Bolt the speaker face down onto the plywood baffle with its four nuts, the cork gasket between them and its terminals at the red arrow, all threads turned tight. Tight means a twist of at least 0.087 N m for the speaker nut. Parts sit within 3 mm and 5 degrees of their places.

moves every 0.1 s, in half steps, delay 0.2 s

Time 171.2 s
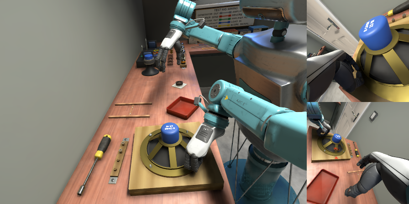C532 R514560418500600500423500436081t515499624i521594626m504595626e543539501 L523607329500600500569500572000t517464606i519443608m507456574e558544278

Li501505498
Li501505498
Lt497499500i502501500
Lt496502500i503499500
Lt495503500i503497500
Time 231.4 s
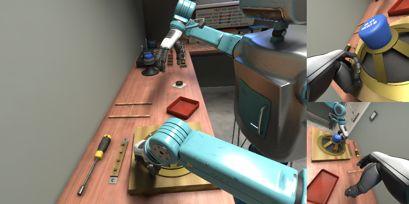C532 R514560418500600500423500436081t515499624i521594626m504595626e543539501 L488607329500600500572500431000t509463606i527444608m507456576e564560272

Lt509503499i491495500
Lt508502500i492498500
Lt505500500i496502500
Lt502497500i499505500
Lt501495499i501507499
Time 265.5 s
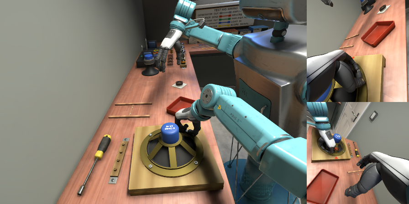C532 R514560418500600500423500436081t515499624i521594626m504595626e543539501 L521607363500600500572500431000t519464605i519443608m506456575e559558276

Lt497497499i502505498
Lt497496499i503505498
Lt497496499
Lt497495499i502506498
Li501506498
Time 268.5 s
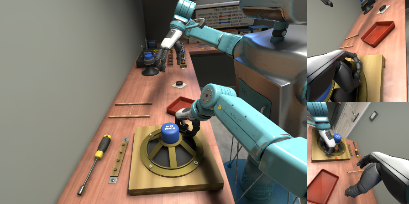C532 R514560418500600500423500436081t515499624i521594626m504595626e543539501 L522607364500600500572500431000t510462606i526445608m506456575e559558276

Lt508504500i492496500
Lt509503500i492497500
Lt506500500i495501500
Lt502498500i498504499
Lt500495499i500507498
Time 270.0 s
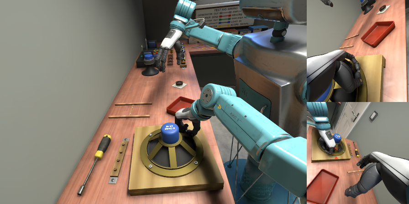C532 R514560418500600500423500436081t515499624i521594626m504595626e543539501 L522607364500600500572500431000t514463606i523444608m506456575e559558276

Lt496502500i502499500
Lt496503500i503497500
Lt498503500i502496500
Lt502504500i498495500
Lt506504500i493496500
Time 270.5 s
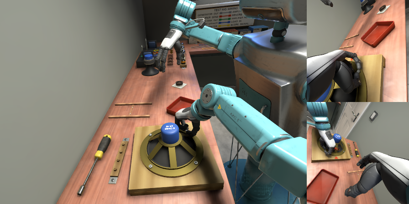C532 R514560418500600500423500436081t515499624i521594626m504595626e543539501 L522607364500600500572500430000t510463606i527444608m506456575e559558276

Lt509503500i491497500
Lt507501500i493500499
Lt504499500i497503499
Lt501496499i500506499
Lt500494499i501507499
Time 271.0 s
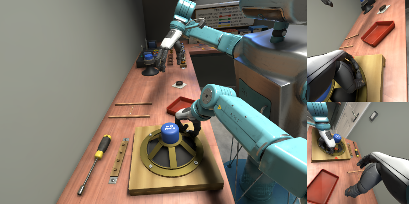C532 R514560418500600500423500436081t515499624i521594626m504595626e543539501 L521607364500600500572500431005t518467606i519439608m506456575e559558276

Lt499496499
hold
Lt498497499i502505498
Lt497496499
Lt496496499i503505498
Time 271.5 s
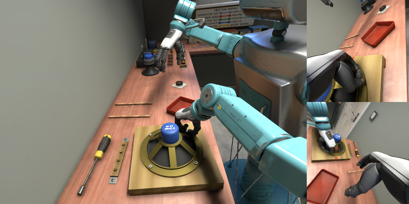C532 R514560418500600500423500436081t515499624i521594626m504595626e543539501 L521607364500600500572500431000t518464606i518442608m506456575e559558276

Lt497495499i503506498
Lt497495499
Lt498495499i501506498
hold
Lt497500500i502500499
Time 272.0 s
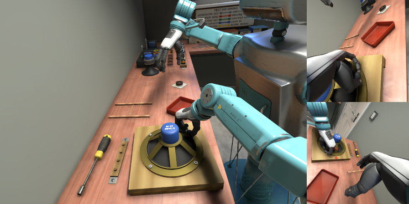C532 R514560418500600500423500436081t515499624i521594626m504595626e543539501 L522606364500600500572500430000t513463606i524444608m506456575e559558276

Lt496502499i504497499
Lt496503500
Lt500504500i499496500
Lt505504500i494496500
Lt508504500i491496500
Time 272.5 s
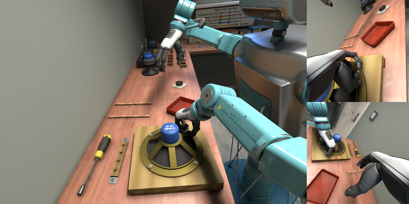C532 R514560418500600500423500436081t515499624i521594626m504595626e543539501 L522607364500600500572500430000t509463605i528443607m506456575e559558276

Lt509502500i493498500
Lt505500500i496501500
Lt502497499i499505499
Lt500495499i501507499
Lt499495499i501507499
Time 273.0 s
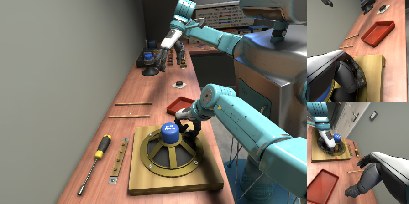C532 R514560418500600500423500436081t515499624i521594626m504595626e543539501 L521607364500600500572500431004t519467605i518439607m506456575e559558276

hold
Lt498496499
Lt497496499i502505498
Lt497496499i503505498
Lt496495499
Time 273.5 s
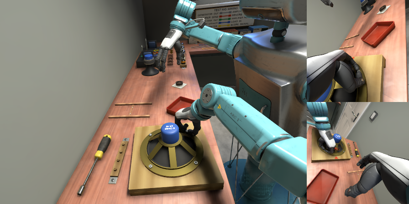C532 R514560418500600500423500436081t515499624i521594626m504595626e543539501 L521606364500600500572500431000t518464606i519443608m506456575e559558276

Li502506498
Lt498495499i502506498
Lt498495499
Lt497500500i502501499
Lt496502499i503498499
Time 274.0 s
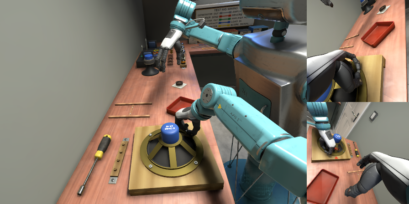C532 R514560418500600500423500436081t515499624i521594626m504595626e543539501 L522606364500600500572500430000t512463606i525445608m506456575e559558276

Lt496503500i503497500
Lt499503500i501496500
Lt503504500i496495500
Lt507504500i492496500
Lt509503500i491497500
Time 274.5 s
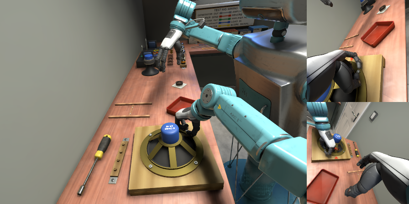C532 R514560418500600500423500436081t515499624i521594626m504595626e543539501 L522607364500600500572500430000t510464605i527442608m506456575e559558276

Lt506501500i494500500
Lt503498500i498504499
Lt501495499i501507499
Lt500494499i501507499
Lt499496499i501505499
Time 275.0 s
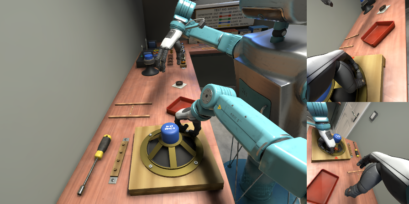C532 R514560418500600500423500436081t515499624i521594626m504595626e543539501 L521607364500600500572500431003t519466605i518441607m506456575e559558276

Lt498497499
Lt498496499i502505498
Lt497496499
Lt497496499i503505498
Lt497495499i503506498
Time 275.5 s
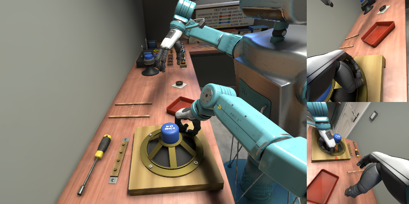C532 R514560418500600500423500436081t515499624i521594626m504595626e543539501 L521606364500600500572500431000t517464606i520443608m506456575e559558276

Lt497495499
hold
Li500505498
Lt496501500i502500500
Lt496503499i504497499
